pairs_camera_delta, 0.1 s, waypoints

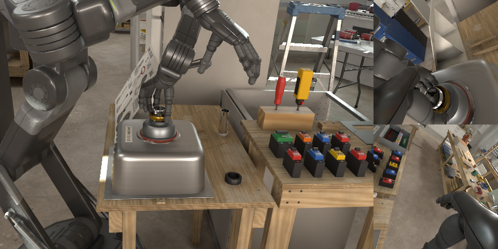R 89 -115 840, -8 91 41, 95 19 -25, 96, tips 15 -12 123, 21 106 124, 4 106 125, -13 107 122, -28 104 102. L -78 -34 1113, -8 91 40, 51 39 -77, 63, tips 15 -8 125, 21 -85 126, 4 -86 126, -13 -86 121, -27 -88 109. Base. Camera 623, 7 -91 -41

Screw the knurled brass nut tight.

R: position x=+0 y=+1 z=+0 rotation rx=-0.1 ry=+0.1 rz=-0.2 | L: position x=-1 y=+0 z=+0 rotation rx=+0.0 ry=-0.1 rz=+0.0 grip=+1 thumb thumb_x=+0 thumb_y=+0 thumb_z=+0 index index_x=+0 index_y=+0 index_z=+0 middle middle_x=+0 middle_y=+0 middle_z=+0 ring ring_x=+0 ring_y=+0 ring_z=+0 little little_x=+0 little_y=-1 little_z=+0 | base forward=+0 left=+0 turn_left=+0.0
